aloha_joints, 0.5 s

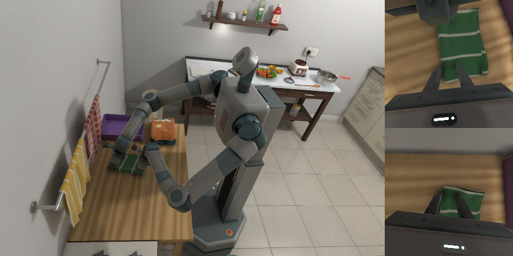R joints 66 11 -87 71 47 -87 -95, 716 -78 19, 27 -25 -93, -38 -92 14, 43. L joints 55 22 -81 103 44 -75 59, 573 -18 19, 27 -25 -93, -38 -92 14, 44. Torso joints 786. Base. Camera 640 980 1238, -26 -72 -65, -96 23 13
[0.953, 0.383, -1.421, 1.805, 0.773, -1.305, 1.027, 0.34, 1.150, 0.192, -1.523, 1.243, 0.824, -1.511, -1.663, 0.33, 0.786, 0.000, 0.000, 0.000]

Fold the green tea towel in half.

[0.952, 0.380, -1.419, 1.797, 0.778, -1.301, 1.024, 0.30, 1.148, 0.188, -1.525, 1.232, 0.824, -1.507, -1.669, 0.29, 0.785, 0.000, 0.000, 0.000]
